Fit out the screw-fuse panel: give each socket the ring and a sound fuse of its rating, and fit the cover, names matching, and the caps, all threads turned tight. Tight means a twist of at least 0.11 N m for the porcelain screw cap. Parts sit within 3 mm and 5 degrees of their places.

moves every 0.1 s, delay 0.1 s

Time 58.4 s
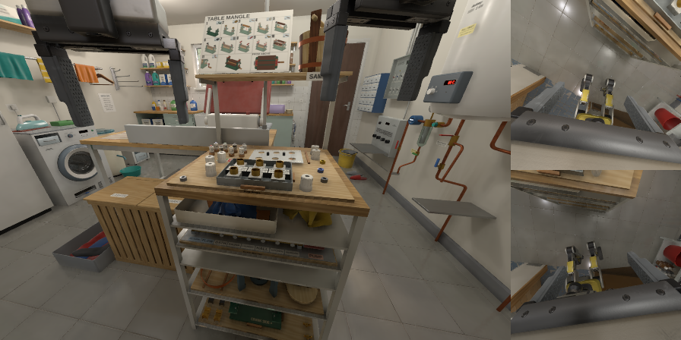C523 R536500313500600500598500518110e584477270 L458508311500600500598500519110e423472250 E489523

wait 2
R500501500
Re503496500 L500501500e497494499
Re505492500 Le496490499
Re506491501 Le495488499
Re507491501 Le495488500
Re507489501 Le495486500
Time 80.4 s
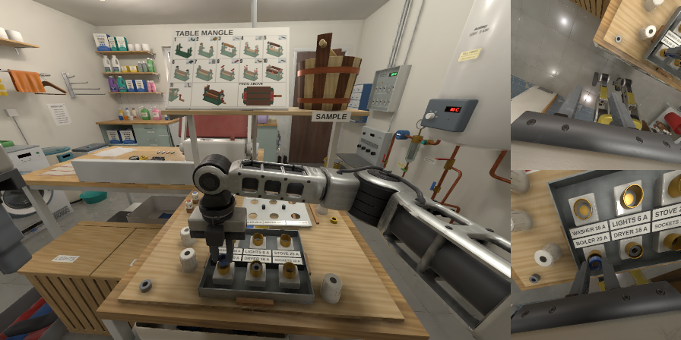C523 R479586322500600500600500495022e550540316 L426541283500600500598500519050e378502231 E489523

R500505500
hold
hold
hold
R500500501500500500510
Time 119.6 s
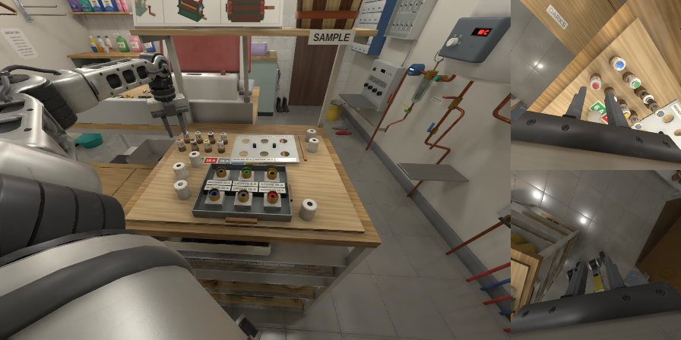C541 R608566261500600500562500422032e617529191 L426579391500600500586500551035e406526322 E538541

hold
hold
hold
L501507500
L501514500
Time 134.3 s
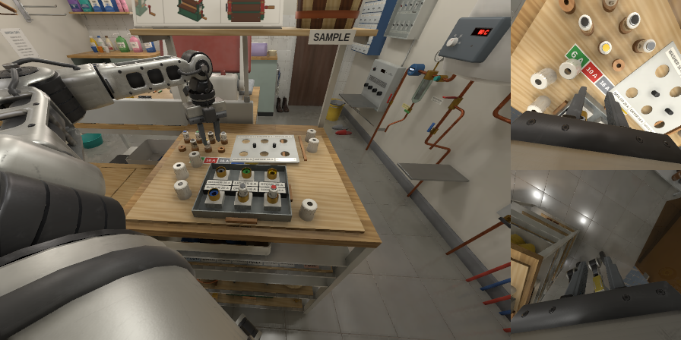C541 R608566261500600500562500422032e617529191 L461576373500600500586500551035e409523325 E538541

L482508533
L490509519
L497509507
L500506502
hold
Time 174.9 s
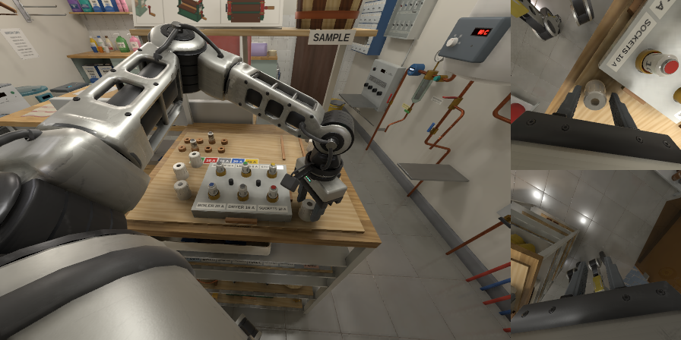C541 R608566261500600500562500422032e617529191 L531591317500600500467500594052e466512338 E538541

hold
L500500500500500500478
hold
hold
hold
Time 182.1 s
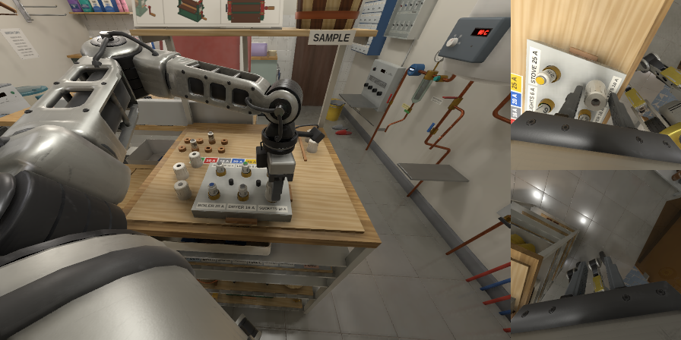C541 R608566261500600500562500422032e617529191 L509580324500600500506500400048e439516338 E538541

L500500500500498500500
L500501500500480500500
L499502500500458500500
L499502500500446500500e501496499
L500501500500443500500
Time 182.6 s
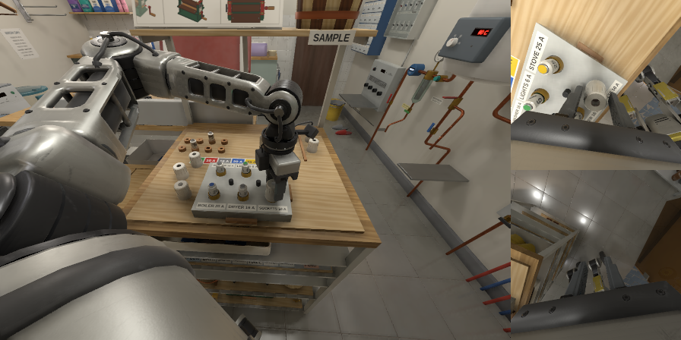C541 R608566261500600500562500422032e617529191 L509581324500600500537500407048e439516338 E538541

L500500500500443500500
L500500500500443500500e501496499
L500500500500442500500
L500500500500442500500
L500500500500443500500e501496499
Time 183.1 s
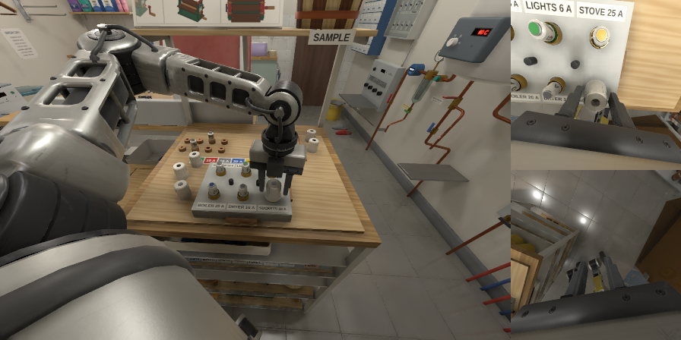C541 R608566261500600500562500422032e617529191 L509581324500600500600500491048e439513337 E538541

L500500500500443500500
L500500500500443500500
L500501500500443500500e500495499
L500501500500443500500
L500500500500442500500
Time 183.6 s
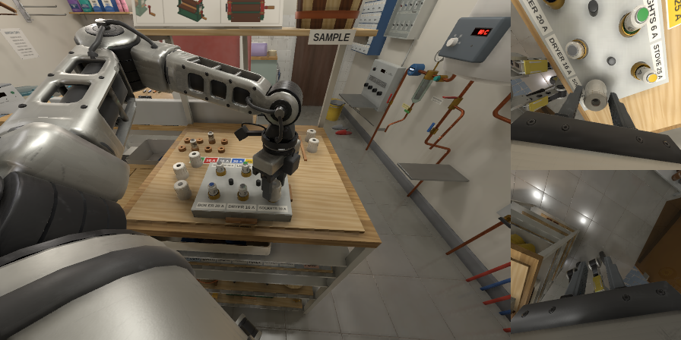C541 R608566261500600500562500422032e617529191 L509581324500600500554500584048e440511337 E538541

L500500500500442500500e500495499
L500500500501443500500
L500500500501443500500
L500500500500443499500e500494498
L500500500500443499500
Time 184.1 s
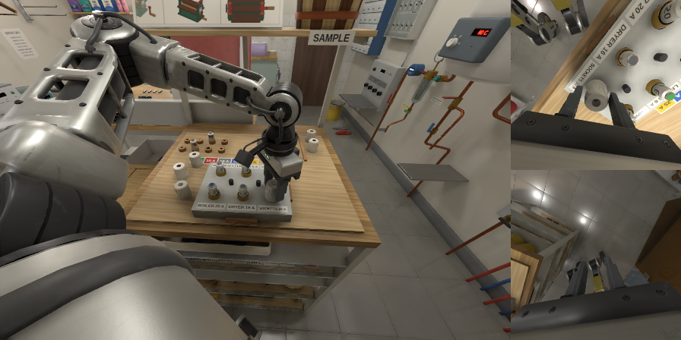C541 R608566261500600500562500422032e617529191 L509581324500600500449500586048e440510337 E538541

L500500500500443500500
L500500500500443500500e502494498
L500500500500443500500
L500500499500443500500
L500501500500442500500e502494498
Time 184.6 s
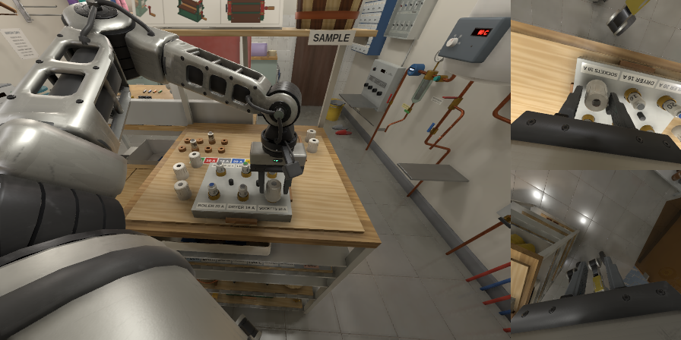C541 R608566261500600500562500422032e617529191 L509581324500600500400500495048e441506336 E538541

L500500500500442500500
L500500500500444500482
L500500500500463500500
L500500500500486500500
hold
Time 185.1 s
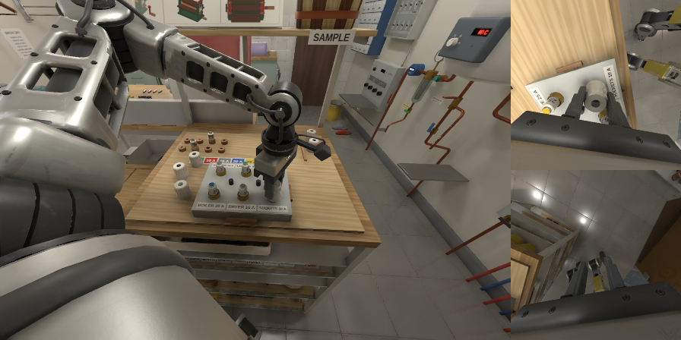C541 R608566261500600500562500422032e617529191 L509581324500600500448500414037e442504335 E538541

L500500500500502500500
L500501500500520500500e500499500
L500501500500543500500
L500501500500555500500
L500501500500557500500
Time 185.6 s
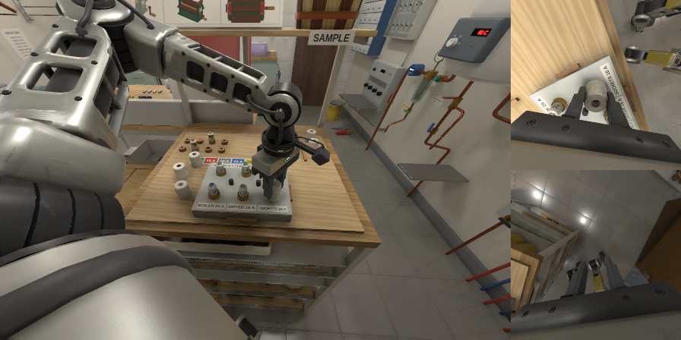C541 R608566261500600500562500422032e617529192 L509581324500600500425500434037e441504335 E538541

L500501500500558500500e499504501
L500501500500558500500
L500501500500558501500
L500501500500558501500
L500501500500558500500e500504501
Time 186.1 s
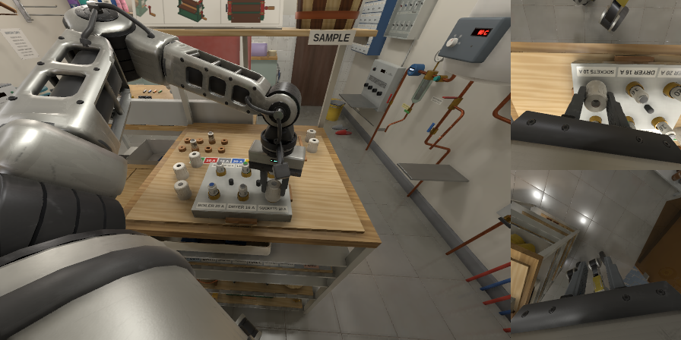C541 R608566261500600500562500422032e617529191 L509582324500600500407500537037e440508336 E538541

L501501500500558500500
L501501500500558500500
L501501500500558500500
L501501500500558500500e501503501
L501501500500558500500
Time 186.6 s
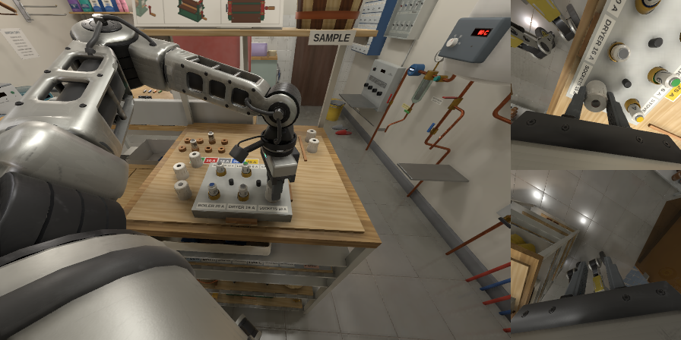C541 R608566261500600500562500422032e617529191 L509582324500600500492500600037e440511337 E538541

L501501499500558500500
L501501499500558500500e501503501
L501501499500558500500
L501501499500558500500
L501501499500558500500e501503501
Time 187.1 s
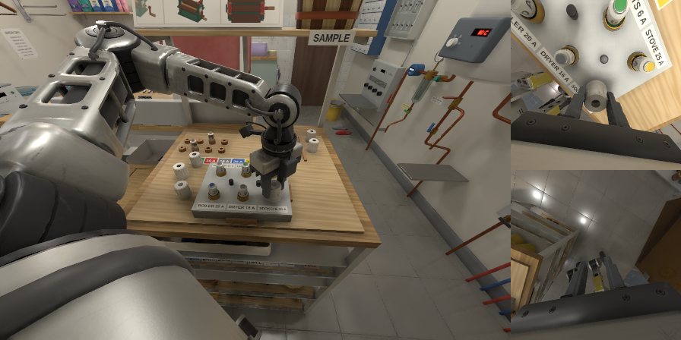C541 R608566261500600500562500422032e617529191 L509582324500600499585500552037e439513337 E538541

L501501499500558500500
L500501499500558500500
L500501499500558500500e500502500
L500501499500558500500
L500501499500558500500
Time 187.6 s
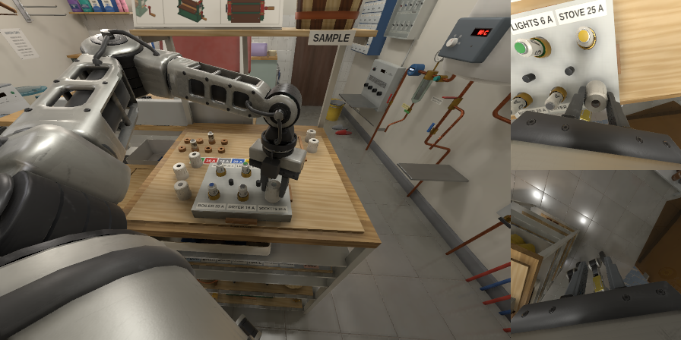C541 R608566261500600500562500422032e617529191 L509582324500600500585500447037e439515338 E538541

L500501499500558500500e500502501
L500501499500556500500
L500501499500538500500
L500500499500515500500
hold
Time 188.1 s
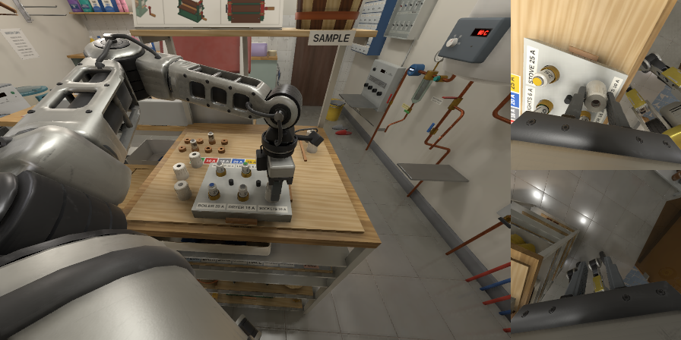C541 R608566261500600500562500422032e617529191 L509582324500600500503500400037e439516338 E538541

hold
L500500500500499500512
hold
L500500500
hold
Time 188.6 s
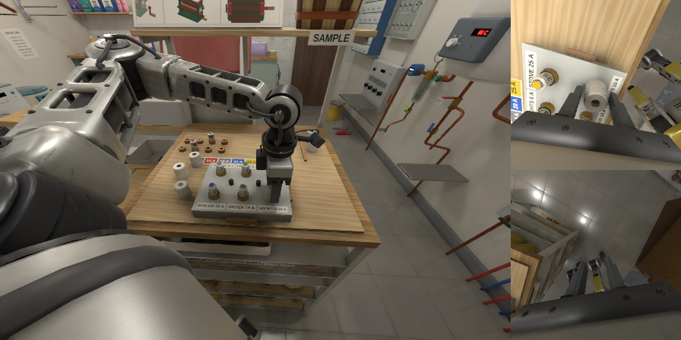C541 R608566261500600500562500422032e617529191 L509582324500600500500500400049e439517338 E538541

L500500500500491500500
L500500500500468500500
L500500500500449500500e500496499
L500500500500443500500
L500499500500443500500
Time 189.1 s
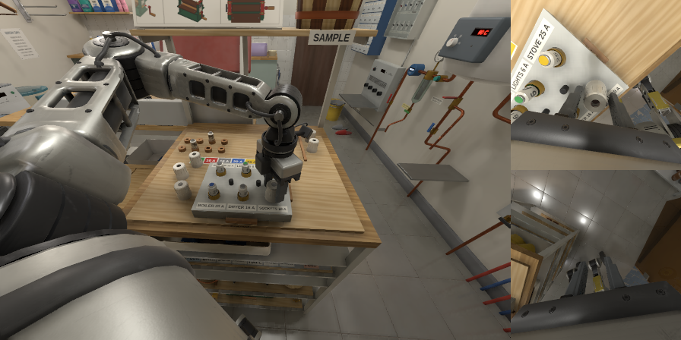C541 R608566261500600500562500422032e617529191 L509582324500600500552500415049e440516338 E538541

L500499500500442500500e500495499
L500500500500442500500
L500500500501442500500
L500500500501442500500e501495499
L500500500500442499500
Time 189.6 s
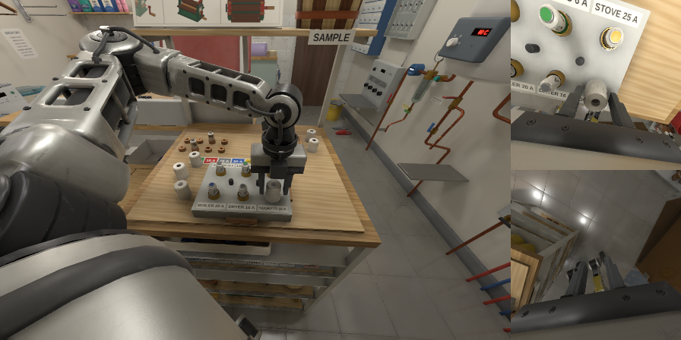C541 R608566261500600500562500422032e617529191 L509582324499600500600501509049e440514338 E538541

L500500500500442499500
L500500500500442500500e502495499
L500500500500442500500
L500499500500442500500
L499500500500442500500e499496499
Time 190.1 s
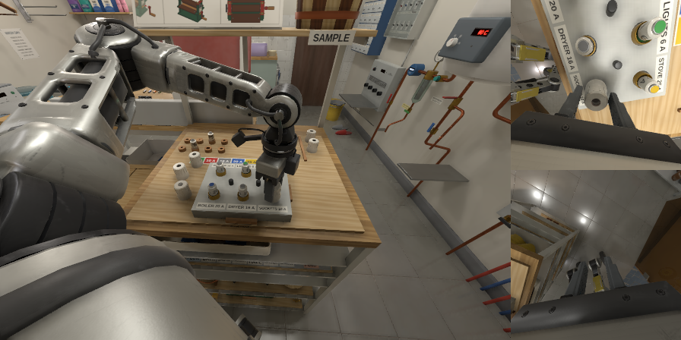C541 R608566261500600500562500422032e617529192 L509582324500600500536500593049e440512337 E538541

L500500500500442500500
L500500499500443500500
L500500500500443500500e501493498
L500500500500442500500
L500499500501442500500
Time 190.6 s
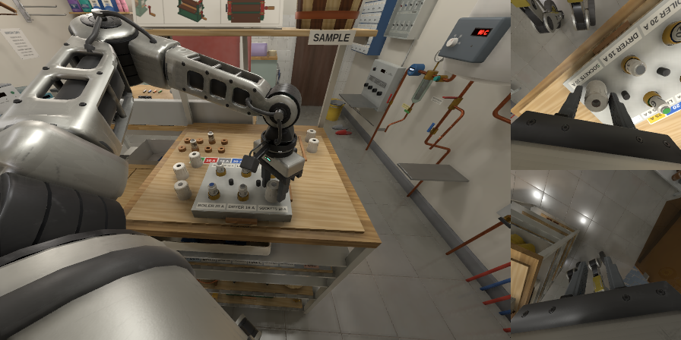C541 R608566261500600500562500422032e617529191 L509582324500600500442500581049e440509336 E538541

L500500500500442500500
L500500500500442500500e502493498
L500500500500442500500
L501499500500442500500
L500500500500442500500e502493498
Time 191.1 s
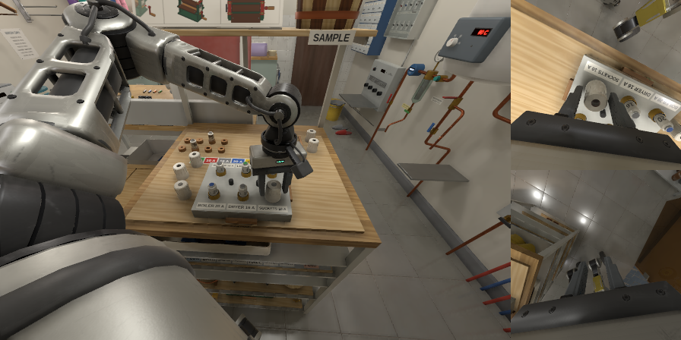C541 R608566261500600500562500422032e617529191 L509582324500600500401500484049e441506336 E538541

L500500500500442500500
L500500499500452500482
L500500500500474500500
hold
hold
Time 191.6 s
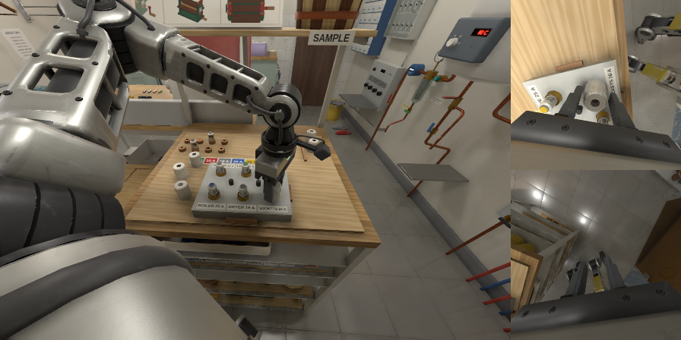C541 R608566261500600500562500422032e617529191 L509582324500600500451500413049e442504335 E538541

hold
hold
hold
hold
L500500499500509500500
L500500499500532500500
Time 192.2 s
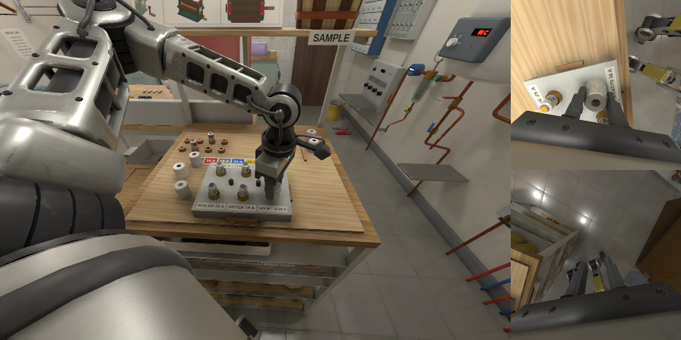C541 R608566261500600500562500422032e617529191 L509582324500600500451500413036e441504335 E538541

L500500499500551500500e499503501
L500500499500557500500
L500500500500557500500
L500500500500558500500
L500500500500558500500e500504501
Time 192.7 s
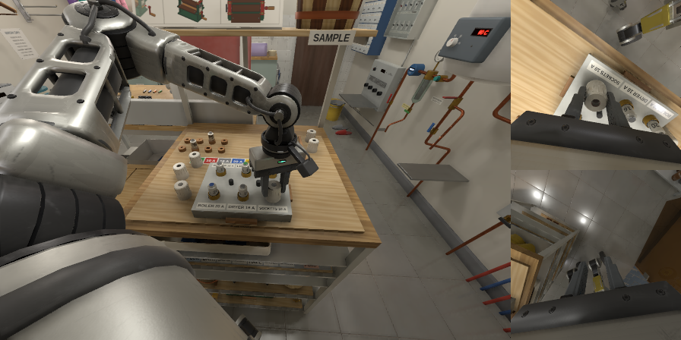C541 R608566261500600500562500422032e617529191 L509582324500600500402500482036e441507336 E538541

L500500500500558500500
L501500500500558500500
L501500500500558500500e501504501
L501500500500558500500
L501500500500558500500
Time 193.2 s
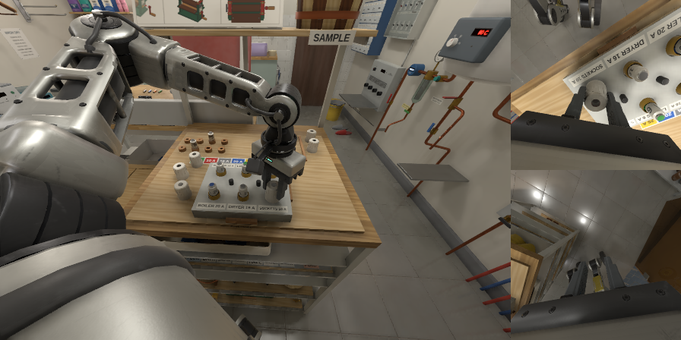C541 R608566261500600500562500422032e617529191 L509582324500600500440500580036e440509336 E538541

L501500499500558500500e501503501
L501500499500558500500
L501500499500558500500
L501500499500558500500e500503501
L501500499500558500500
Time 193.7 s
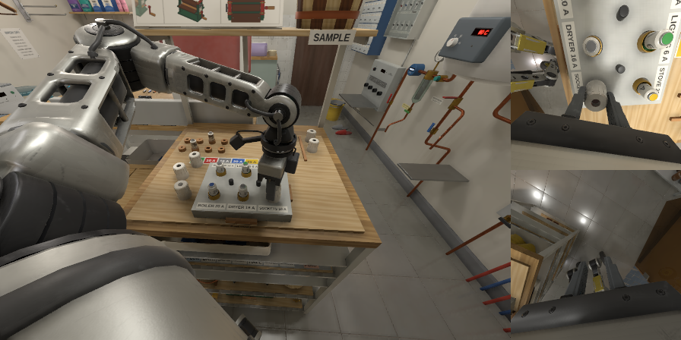C541 R608566261500600500562500422032e617529191 L509582324500600500535500594036e440512337 E538541

L501500499500558500500
L501500499500558500500e500503501
L501500498500558500500
L501500498500558500500e502500500
L501500498500558500500
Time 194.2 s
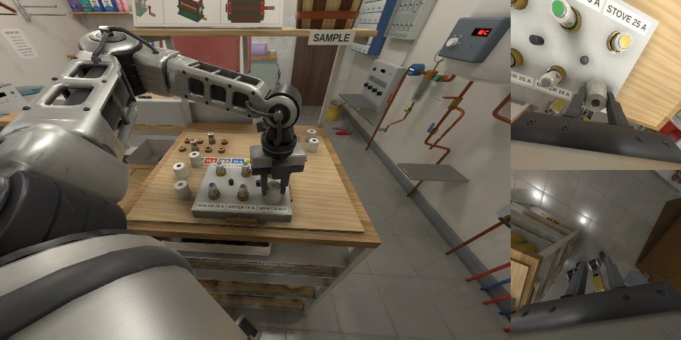C541 R608566261500600500562500422032e617529191 L509582324500600500600500500036e439514338 E538541

L500500498500558500500
L500500498500558500500
L500500498500558500500e501500500
L500500499500558500500
L500500499500549500500
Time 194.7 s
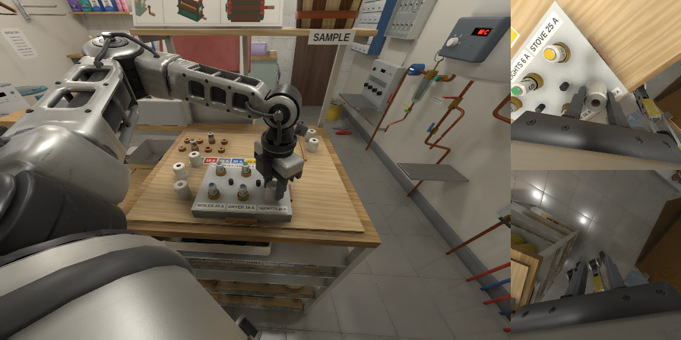C541 R608566261500600500562500422032e617529191 L509582324500600500545500411036e439515338 E538541

L500500499500526500500
hold
L500500499500501500500
hold
hold
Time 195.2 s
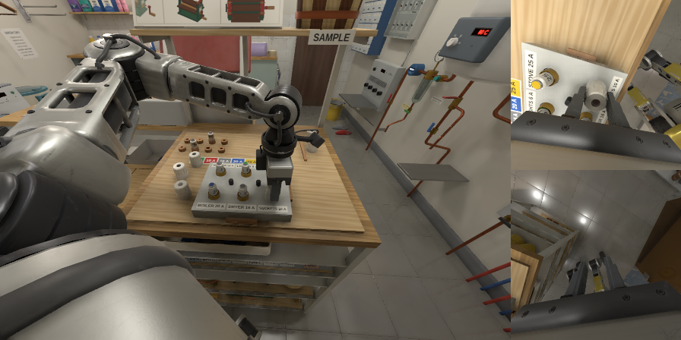C541 R608566261500600500562500422032e617529191 L509583324500600500501500400036e439516338 E538541

L500500499500500500512
hold
hold
hold
L500500500500490500500
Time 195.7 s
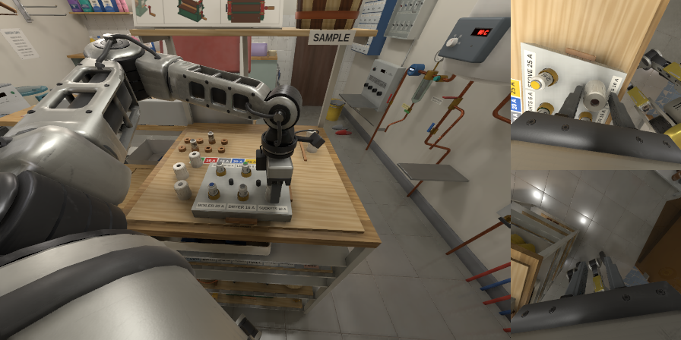C541 R608566261500600500562500422032e617529191 L509583324500600500500500400048e439517338 E538541

L500500500500468500500
L500500500500450500500e501495499
L500500500500443500500
L500499500500442500500
L500499500500443500500
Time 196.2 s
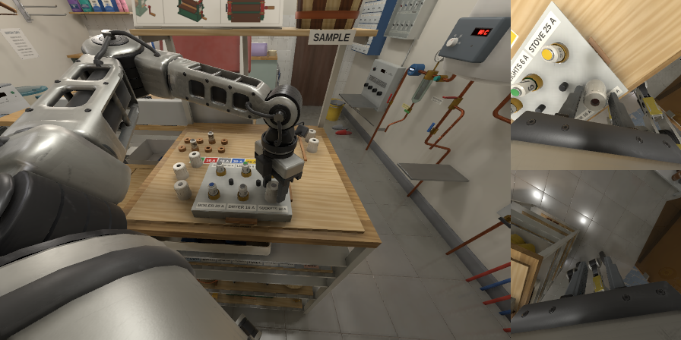C541 R608566261500600500562500422032e617529191 L509583324500600500561500421048e440515338 E538541

L500500500500443500500e500495499
L500500500500442500500
L500500500500442500500
L500500500500443500500e501495499
L500500500501443500500
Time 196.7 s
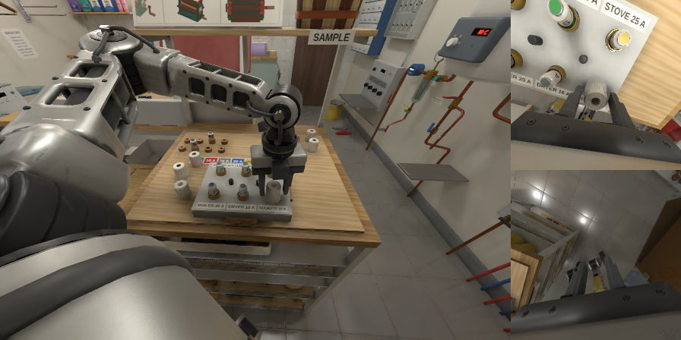C541 R608566261500600500562500422032e617529191 L509582324500600500598500519048e440514338 E538541

L500500500501442500500
L500500500500442499500e499497499
L500500500500443499500
L500500500500452500482
L500500500500474500500
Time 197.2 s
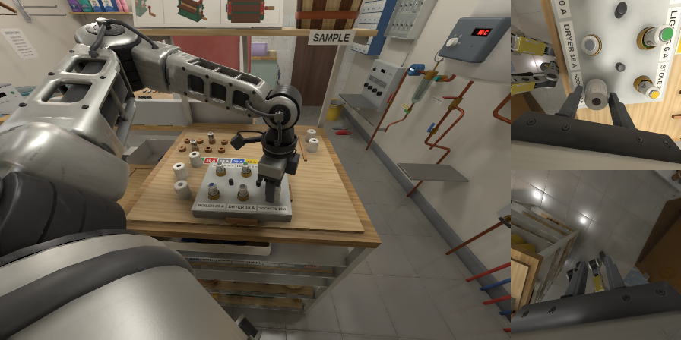C541 R608566261500600500562500422032e617529191 L509582324500600500528500596048e440512337 E538541

hold
hold
L500500499500509500500
L500500499500529500500e500500500
L500500499500547500500
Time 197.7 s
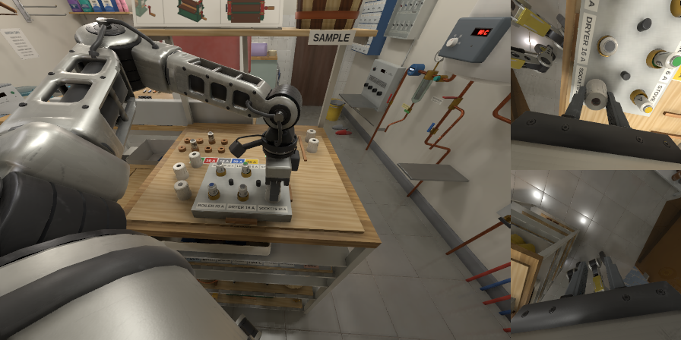C541 R608566261500600500562500422032e617529191 L509582324500600500510500600036e440512337 E538541

L500500499500553501500
L500500499500553501500e500502501
L500500499500553500500
L500500499500553500500
L500500500500554501500e502500500
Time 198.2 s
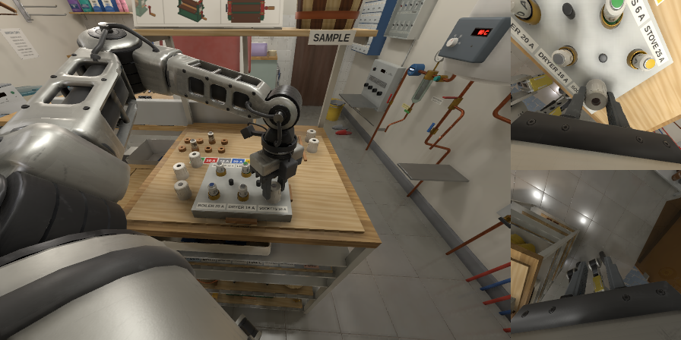C541 R608566261500600500562500422032e617529191 L509583324500600500587500549036e440513337 E538541

L500500500500554501500
L501500500500553500500
L501500500500550500500
L501500500500544500500e500502501
L501500500500538500500
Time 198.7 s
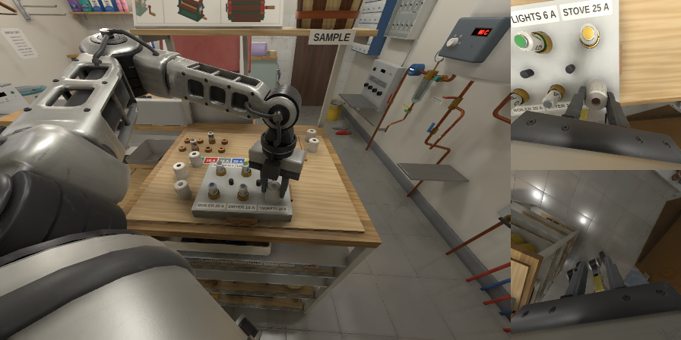C541 R608566261500600500562500422032e617529191 L509583324500600500589500454036e439515338 E538541

L502500500500532500500
L502500500500524500500
L501500499500513500500
hold
hold
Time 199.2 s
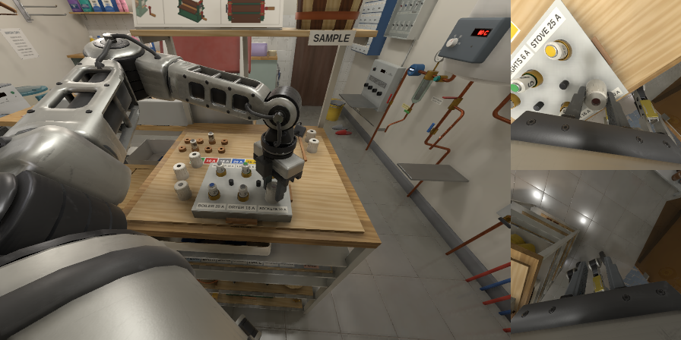C541 R608566261500600500562500422032e617529191 L509583324500600500557500418037e439516338 E538541

L500500500500500500500
hold
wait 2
L501500500500500500514
hold
L500500500
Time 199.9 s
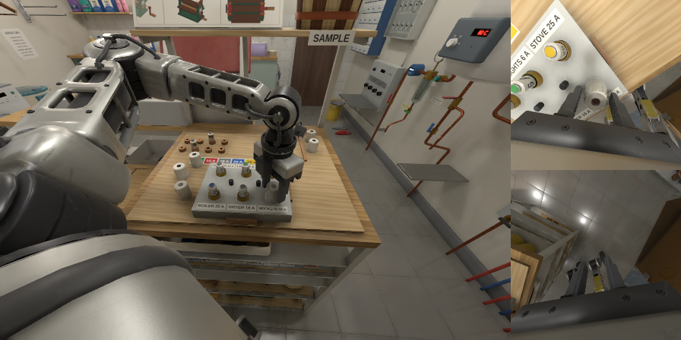C541 R608566261500600500562500422032e617529191 L509583324500600500556500417051e439516338 E538541

hold
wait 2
L501493500500501500500
L501484499
L501473499
L500465500
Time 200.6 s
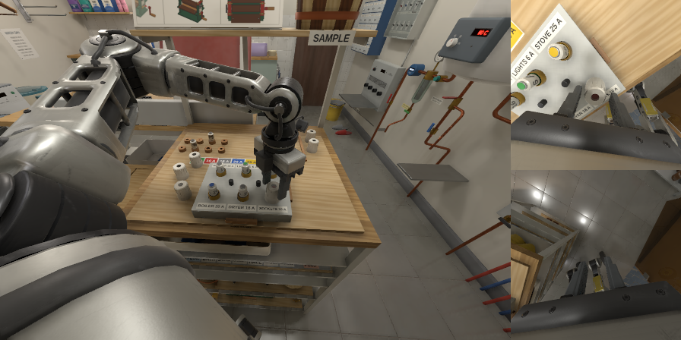C541 R608566261500600500562500422032e617529191 L509578324500600500556500417051e439515338 E538541

L500470500
L500481500
L500492500
L500498500
hold
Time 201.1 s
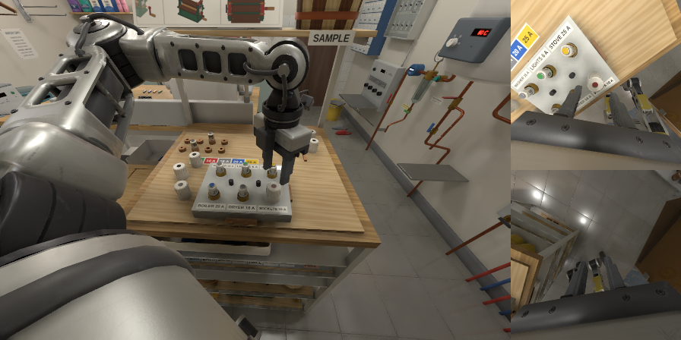C541 R608566261500600500562500422032e617529191 L509567324500600500556500417051e438511336 E538541

hold
B500500502
B500500507
B500500514
B500500522
B500500530
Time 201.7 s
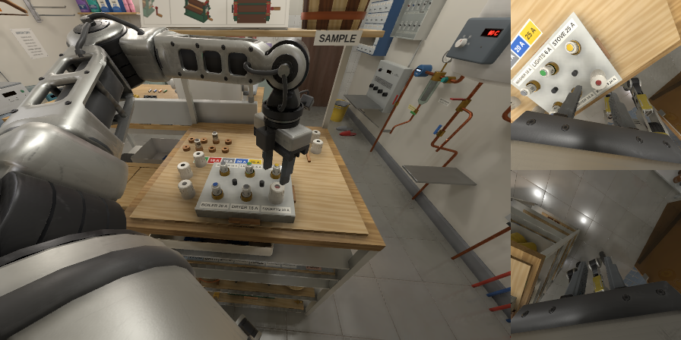C541 R608566261500600500562500422032e617529190 L509567324500600500556500417051e439511337 E538541

R500500501 B500500537
L499500500 B500500543
B500500549
B500500555
B500500560
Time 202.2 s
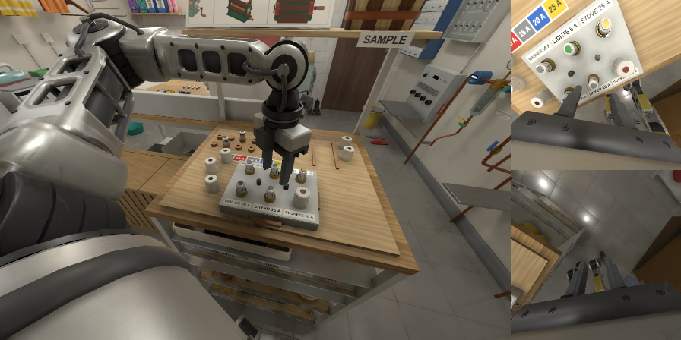C541 R608566261500600500562500422032e617529192 L509567324500600500556500417051e438511336 E538541

R499500501 B500500565
B500500570
L499500500 B500500573
B500500576
B500500579
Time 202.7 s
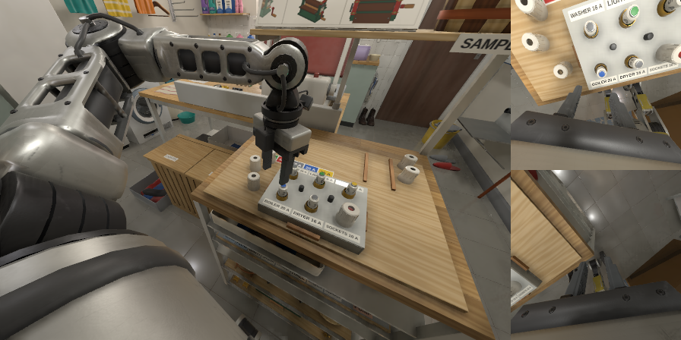C541 R608566261500600500562500422032e616529188 L509567324500600500556500417051e441511338 E538541

B500500580
B500500581
B500500581
B500500581
B500500580
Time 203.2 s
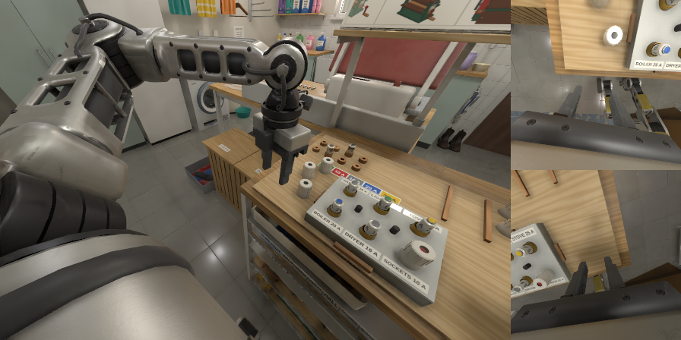C541 R608566261500600500562500422032e616529188 L509567324500600500556500417051e441511338 E538541

B500500578
B500500575
B500500572
B500500568
B500500563
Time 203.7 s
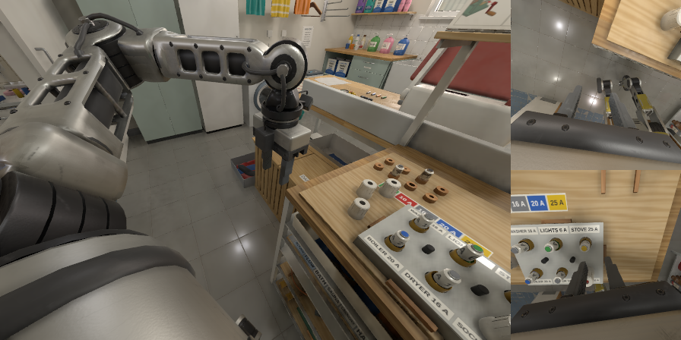C541 R608566261500600500562500422032e617529189 L509567324500600500556500417051e441511338 E538541

B500500558
B500500553
L501500500 B500500547
R500500499 B500500541
B500500534
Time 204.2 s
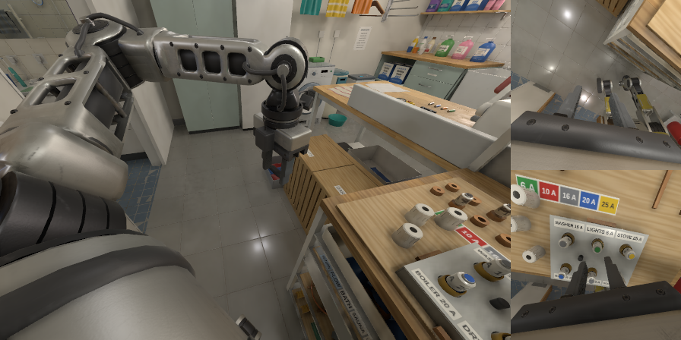C541 R608566261500600500562500422032e617529192 L509567324500600500556500417051e438511336 E538541

B500500527
B500500519
R501500499 B500500512
L501500500
hold
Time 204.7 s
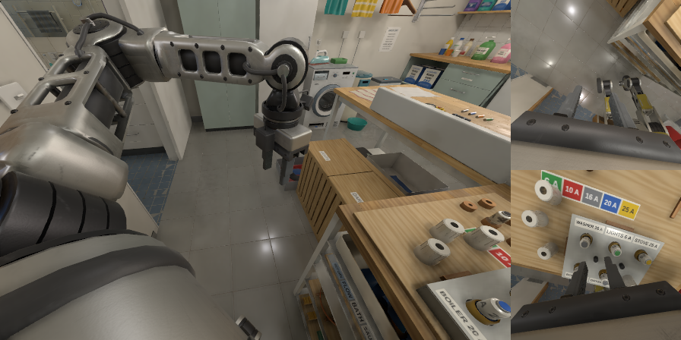C541 R608566261500600500562500422032e617529191 L509567324500600500556500417051e438511336 E538541

hold
hold
hold
E493500
E474500
E446500
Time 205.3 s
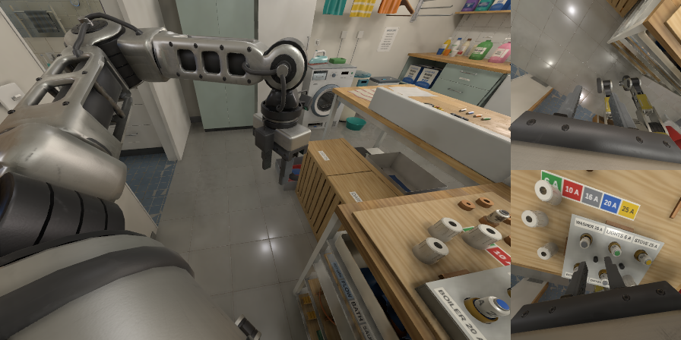C541 R608566263500600500563500423032e618529193 L508567324500600500557500418051e437511336 E537541

E414500
E385500
E364500
E351500
E349500
